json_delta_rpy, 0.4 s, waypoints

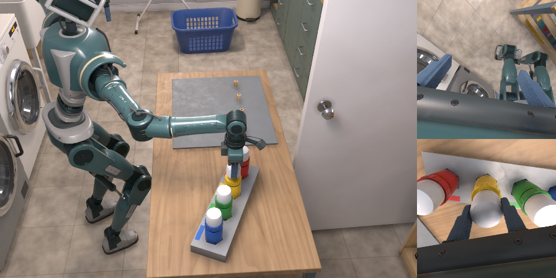R 271 -729 966, 0 0 -100, -55 -83 0, 47. L 286 366 1077, 1 0 -100, 0 -100 0, 110. Base. Camera -344 -1505 2017, 40 61 -68, 83 -55 0

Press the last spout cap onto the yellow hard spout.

{"right": {"position": {"x": -0.3, "y": 0.4, "z": -12.6}, "rotation": {"roll": 0.0, "pitch": -0.1, "yaw": 0.0}, "grip": 0.33}, "left": {"position": {"x": -0.2, "y": 0.0, "z": 0.0}}, "base": {"forward": 0.1, "left": 0.2, "turn_left": 0.0}}
